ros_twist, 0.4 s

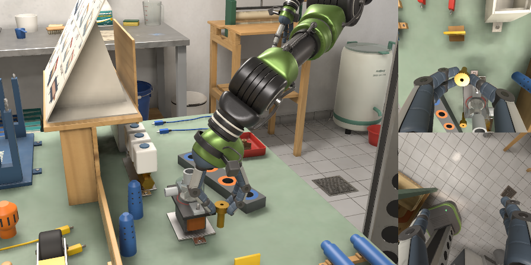R 327 -441 172, 16 -7 -99, -24 -97 3, 126, tips 0 -75 146, 12 74 147, -12 74 147. L 287 692 103, -4 -2 -100, 88 47 -5, 16, tips 0 15 145, 12 -18 147, -12 -19 147. Base. Camera 121 1376 548, 27 -88 -39, -96 -29 1

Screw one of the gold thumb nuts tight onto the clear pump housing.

right_twist: {linear: {x: 0.000, y: -0.002, z: -0.001}, angular: {x: 0.00, y: 0.00, z: 0.00}}
right_gripper: {position: 0.126}
right_thumb: {thumb_x: 0.000, thumb_y: 0.000, thumb_z: 0.000}
right_index: {index_x: 0.000, index_y: 0.000, index_z: 0.000}
right_middle: {middle_x: 0.000, middle_y: 0.000, middle_z: 0.000}
left_twist: {linear: {x: 0.107, y: -0.046, z: 0.046}, angular: {x: 0.01, y: 0.00, z: 0.20}}
left_gripper: {position: 0.001}
left_thumb: {thumb_x: 0.000, thumb_y: 0.000, thumb_z: 0.000}
left_index: {index_x: 0.000, index_y: 0.000, index_z: 0.000}
left_middle: {middle_x: 0.000, middle_y: 0.000, middle_z: 0.000}
cmd_vel: {linear: {x: 0.000, y: 0.000}, angular: {z: 0.000}}
